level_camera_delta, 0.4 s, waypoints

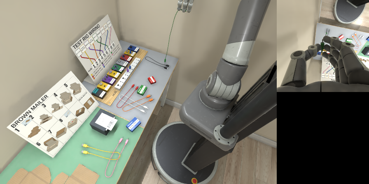R 287 504 999, -1 100 0, -32 0 -95, 8, tips 0 -18 176, 30 9 177, 0 13 179, -30 8 177. Base. Camera 1777, 0 82 58, 100 0 0

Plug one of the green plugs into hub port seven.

R503500502500499500492t500503499i500500500m500493497r500501500 B500500500
